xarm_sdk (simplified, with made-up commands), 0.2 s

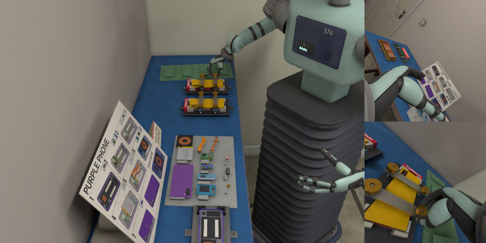R 40 -571 872, 0 1 -100, 55 -83 0, 19, tips 12 24 104, 20 56 105, 5 55 104. L 417 292 1109, 17 -98 6, -95 -15 29, 81, tips 13 10 103, 18 -89 104, 3 -89 105. Base. Camera 984 622 1688, -42 -69 -59, -83 55 -5
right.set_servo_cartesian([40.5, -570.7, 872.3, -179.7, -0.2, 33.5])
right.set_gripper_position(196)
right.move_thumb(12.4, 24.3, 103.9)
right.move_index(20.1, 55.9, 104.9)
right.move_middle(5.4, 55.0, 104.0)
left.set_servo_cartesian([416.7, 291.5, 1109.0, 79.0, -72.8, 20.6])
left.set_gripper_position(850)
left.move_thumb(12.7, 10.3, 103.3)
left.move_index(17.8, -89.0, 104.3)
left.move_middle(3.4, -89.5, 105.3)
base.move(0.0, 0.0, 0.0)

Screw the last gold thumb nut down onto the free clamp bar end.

right.set_servo_cartesian([41.6, -571.2, 872.4, -179.8, -0.3, 21.0])
right.set_gripper_position(31)
right.move_thumb(15.6, 47.2, 95.2)
right.move_index(18.7, 44.5, 101.9)
right.move_middle(5.2, 45.7, 101.0)
left.set_servo_cartesian([416.6, 291.3, 1109.0, 79.1, -72.8, 20.4])
base.move(0.1, -0.1, 0.0)
